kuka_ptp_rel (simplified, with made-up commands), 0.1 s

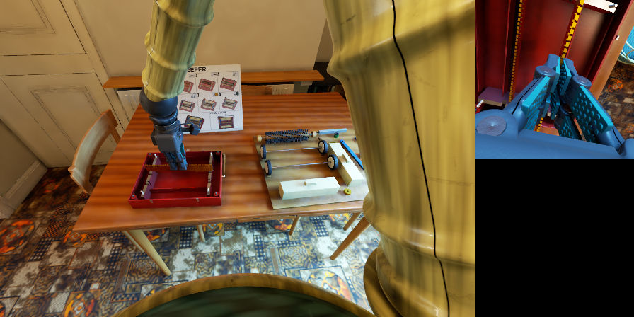R joints 150 -12 31 110 -9 -38 -43, 605 114 903, 0 1 -100, -99 14 0, 2. Torso joints 520. Base. Head -8 44. Camera 131 -12 1372, 71 -11 -70, -15 -99 0

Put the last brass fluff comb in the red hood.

PTP_REL {A1 -1.06, A2 -0.32, A3 0.28, A4 -0.34, A5 -0.96, A6 0.59, A7 1.12}
GRIP(0.2)
